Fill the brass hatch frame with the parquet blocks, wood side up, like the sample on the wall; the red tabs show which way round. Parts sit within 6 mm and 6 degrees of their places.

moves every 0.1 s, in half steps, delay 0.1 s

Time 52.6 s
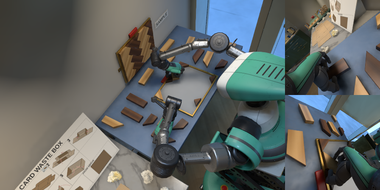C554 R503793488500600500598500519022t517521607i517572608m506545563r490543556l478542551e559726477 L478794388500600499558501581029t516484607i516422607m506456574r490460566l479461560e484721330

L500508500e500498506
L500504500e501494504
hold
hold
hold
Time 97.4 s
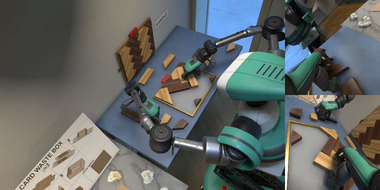C554 R526793480499600496402499480023t515521607i517571608m506545563r490543556l478542550e632736505 L465795416500600500420499560030t516484607i516423608m506456574r490460566l479460559e480737360

R496502501t502517493 Li500499499
R494500503e493492501
R494500503e494490500
R496500501
R499500501
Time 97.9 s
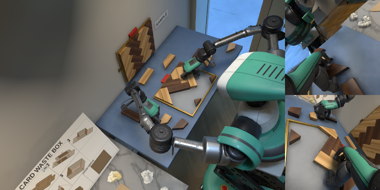C554 R525794481499600497402498480023t517520607i517571608m506545563r490543556l478542550e631735505 L465795416499600500420499560030t516484607i516422607m506456574r490460566l479460559e481737360

hold
hold
R499500501t500509497i502491497 L499500499t500495499i500505500
Rt499500500i500499500 Lt501491499
Rt500499500i500501500 L500502500t501493499
Rt499498500i499502500 Lt500497500i500504501
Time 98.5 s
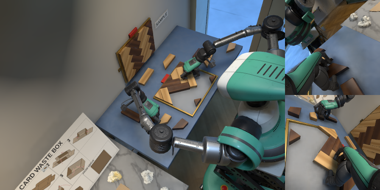C554 R525794481499600497402498480023t517520608i517571608m506545563r490543556l478542550e630735505 L465795416499600500420499560023t517479606i516426607m506456574r490460566l479460559e481737360

R500494500t499497500i500503500 L500502500t499501500i500503500
R497486503t499497500i499504500 Lt500500499i501504499m500500498r500500498l500500499
R486478520500510500500t499497500i499505500m500499504r500500503l500499503 Lt500498499i501504499l500500498
R469474543500524500500m500499506r500499504 L500500500t501496499i501504499m500500497r500500497
R451476567501538499500r501497505l501498506 L500492500r500499498
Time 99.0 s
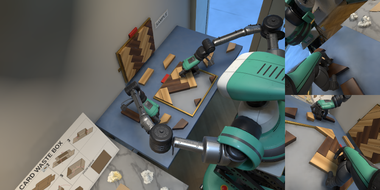C554 R523791484499600497401498485029t516516607i516576608m506544565r490542557l478541552e630735505 L465795416500600500420500560022t516479606i517427607m506456572r490460564l479460558e481737360

R437484584501548499500t500500499m500500506r500498506l501499503e448474502 L500480500500500500500
R427494597501556499500m500500506r500500504e432470501 L500466500t500495499i500505499m500500499l500500499
R422502605503560497500r500501503l500500502e421472498 L501460501500498500500r500500499
R426510601503558497500r500500502e415482495 L513460513500486500500
R434516590504552499500m500500501e419488491 L526466528500474500500t500493498i501507498m500500498r500500498l501500499
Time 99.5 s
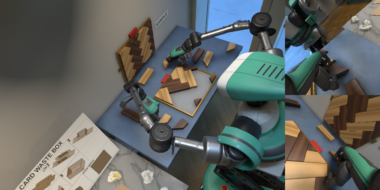C554 R505789508500600498405501532030t516516607i516578608m506544573r490541564l478540557e615728506 L466788416500600500419500559022t517479607i517428608m506456570r490459562l478460557e481735360

R451516570503540500500r500499501l500500502e435496489 L543476545500460500500e503488511
R466514548503528500500r500500501 L556484558500448500500t500491498i501508498l500499499e503490508
R482508527503516500500 L564490566501438499500e501496499
R492504511 L568496570501432499500t501490497i502509496m500500499r500499499l500499499e499500499
R497502503501502501500l501499501 L570498572501430499500t501489497i502511496m500500498e499496496
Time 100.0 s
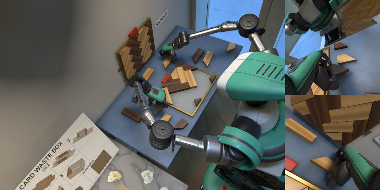C554 R496792522501600499417501556030t516516607i516578608m506544574r490540566l478540559e600727504 L479784430499600500402499518022t517479607i516428608m506456569r490459561l478460555e482732362

L570500574501430499500e500492492
L570500574501430499500e501486493
L570500574503430500500t501487496i502512495m500500499r500500498l500500499
L570498574503430500500
L571500573503430500500t501486495i502513494m500499499r500499498l500500498e510468507
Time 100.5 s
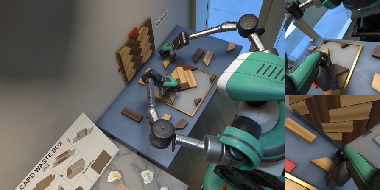C554 R495792523500600500418500557030t516516607i516578608m506544574r490540566l479539560e599727504 L497784450499600499410499457022t517479607i517428608m506456566r490459559l478459554e482730361

L570500574503430500500e517456517
L570500574503432500500t501485495i502515494m500500499r500499499e526444531
L570500574503432500500e543430545
L570500574501430501500t501483494m500500498r500500499l500499499e563418559
L570504572501430501500i503516493e576426569
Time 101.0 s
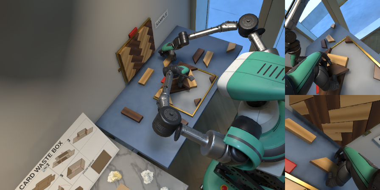C554 R495792523500600500418500557030t516516607i516578608m506544574r490540566l479539560e599727504 L515784470500600499453499412022t517479607i517428608m506456565r490458558l478459553e488717368

L569504573501432501500e590434574
L564506569501436501500t501482493i503517492r500499499e598446577
L556510560501444501500e598462571
L543510545503456503500e575482555
L530510532503470503500e547498538
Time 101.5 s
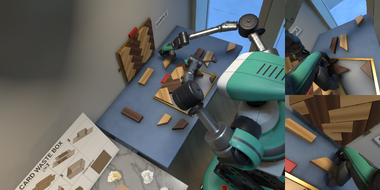C554 R495792523500600500418500557030t516516607i516578608m506544574r490540566l479539560e599727504 L532785487500600499507499400022t517479607i518428608m506455564r490457557l478458552e511702387

L516506518503484500500e521504521
L506502508500492500500e504508510
Le497506503
L501500501501500501500
L503498500
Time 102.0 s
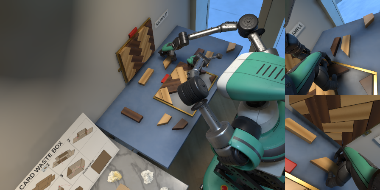C554 R495792523500600500418500557030t516516607i516578608m506544574r490540566l479539560e599727504 L534787491500600499518500402022t517479607i518428608m506455564r490457557l478458552e516703392

hold
hold
hold
R503506503 L500506497
R506512503501500499500 L500512497e490510501
R504516501 L501518499e486516503
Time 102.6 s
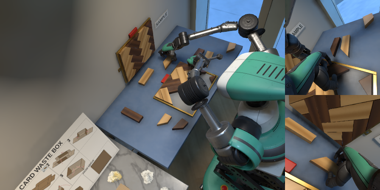C554 R496793523500600500418500557030t516516607i516578608m506544574r490540566l479539560e599727504 L535788490499600500518500402022t517479607i518428608m506455564r490457557l478458552e517703392

R501516499 L500520500e487518504
R500514500 L501518499e490516504
R501510501 L500514500e490512501
L497506503e489514503
L496502504e486518503
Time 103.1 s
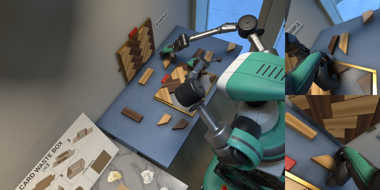C554 R496797523501600500418501557030t516516607i516578608m506544574r490540566l479539560e599729504 L535792490500600500518500402022t517479607i518428608m506455564r490457557l478458552e514707393

L494502506e489516503
L494500509e489516503
L496498507e489514500
Le489514500
hold
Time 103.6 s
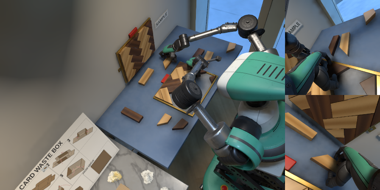C554 R496797523501600501418501557030t516516607i516578608m506544574r490540566l479539560e599729504 L534792492499600500518500402022t518479607i518428608m506455564r490457557l478458552e511711394

hold
hold
L499500501
Rt501505500i501495500 Lt501490497i501510496
R500502497 Lt500499500i500501500e491508497
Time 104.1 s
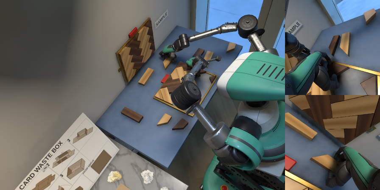C554 R496797523501600501418501557030t516516607i516577608m506544574r490540566l479539560e599729504 L534792492499600500518500402022t518479607i518428608m506455564r490457557l478458552e510712394

Ri501495500 Lt500501500i500499500
Rt500503500 Lt500502500i500498500
Rt500503499i501495498m500500499r500500499l500500499 L500498500t499503500i500497500
Rt500510497i501489496m500500497r500500497l500500497 L501490499t499503500i500496500e489508494
Rt501515495i502484493l501500497 L493482493500504500500t498503500i499496500m500500502r500501501l500501501e476514487
